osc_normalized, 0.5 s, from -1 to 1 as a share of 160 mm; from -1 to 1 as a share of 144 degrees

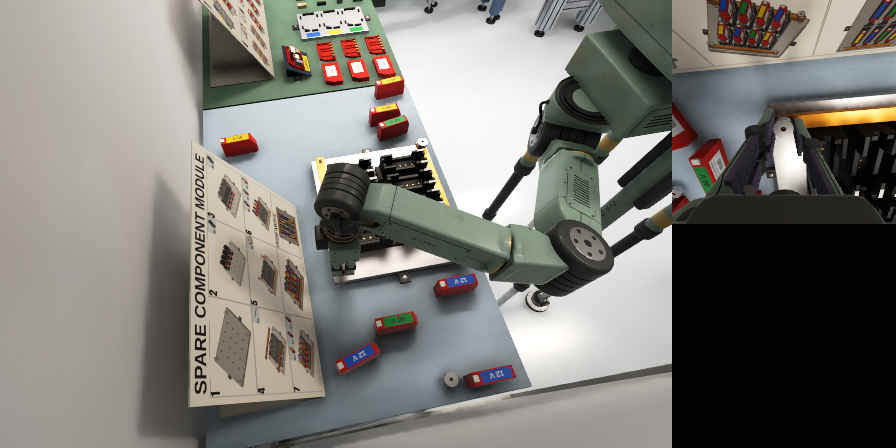R 750 168 924, 0 -1 -100, -10 -100 1, 23. Base. Camera 805 451 1596, -8 -48 -87, -98 19 -2

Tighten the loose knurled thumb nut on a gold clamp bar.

[-0.004, 0.001, 0.004, 0.000, 0.002, -0.017, 0.37, 0.000, 0.000, 0.000]
